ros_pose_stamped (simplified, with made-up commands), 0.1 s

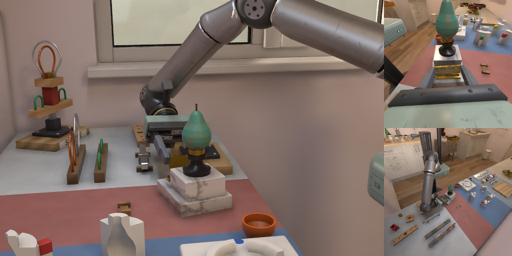R 517 -167 854, -18 89 -41, 97 23 9, 63. Base. Camera 633 744 1170, -15 -95 -27, -99 15 -1
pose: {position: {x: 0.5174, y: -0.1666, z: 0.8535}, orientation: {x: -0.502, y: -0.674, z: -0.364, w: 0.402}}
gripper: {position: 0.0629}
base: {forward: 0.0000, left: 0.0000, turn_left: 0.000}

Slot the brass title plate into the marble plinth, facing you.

pose: {position: {x: 0.5174, y: -0.1666, z: 0.8485}, orientation: {x: -0.503, y: -0.674, z: -0.362, w: 0.402}}
gripper: {position: 0.0530}
base: {forward: 0.0000, left: -0.0001, turn_left: 0.000}
